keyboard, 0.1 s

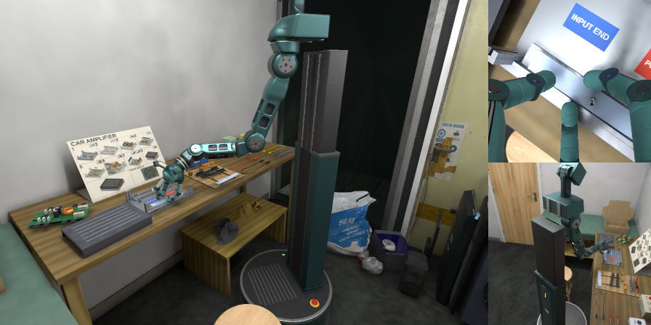R -355 536 996, -44 89 -12, 55 37 75, 33, tips 0 -25 153, 22 12 153, -22 13 152. Base. Camera 1422, 0 35 94, 100 0 0

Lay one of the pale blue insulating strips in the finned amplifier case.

> z4
